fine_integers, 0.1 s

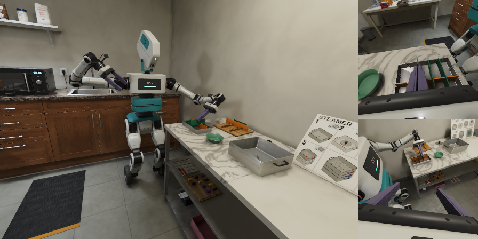R 314 -248 320, 19 73 -66, 89 -41 -20, 128. L 520 279 81, -1 -77 -63, -100 1 0, 2. Base. Camera 1523 -412 466, -84 44 -31, 45 89 5
31386,-24772,31985,-21014,-12150,-7659,12800,51981,27921,8092,16863,-17007,7956,176,0,0,0

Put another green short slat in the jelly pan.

31385,-24766,31984,-21013,-12151,-7658,12800,51991,27910,6848,16866,-17010,7959,0,0,1,3
